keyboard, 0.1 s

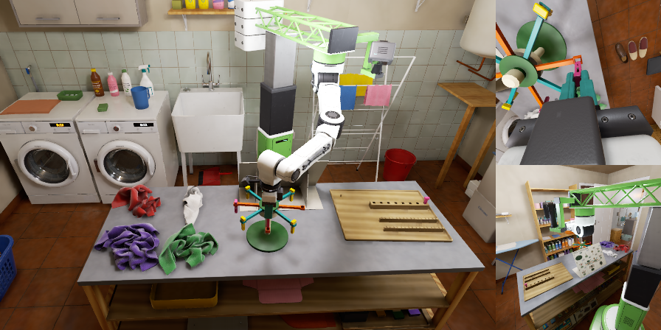R 80 804 871, 0 100 0, -9 0 -100, 11. Base. Camera 1074, 0 56 83, 100 0 0

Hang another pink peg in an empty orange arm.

> f2 x11
